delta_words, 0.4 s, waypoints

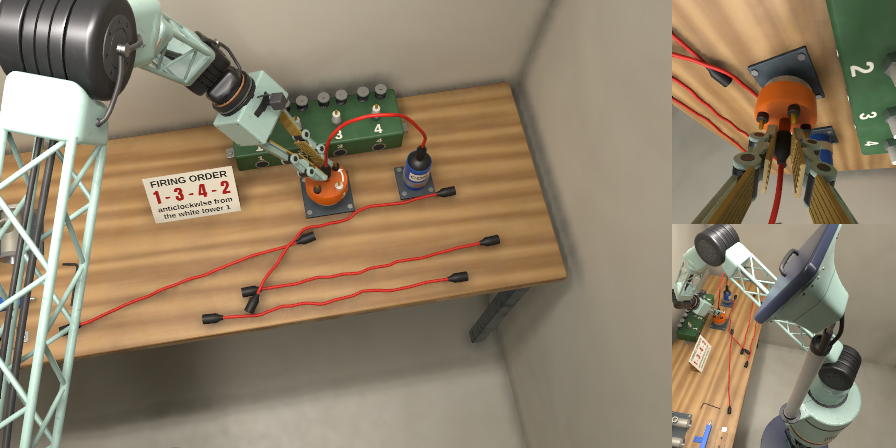R -43 1306 654, 61 76 -22, 36 -2 93, 19. Base. Camera 1438, 0 93 37, 100 0 0

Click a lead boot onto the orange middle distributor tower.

R up 2 tipaway 0 open 15 B500500500
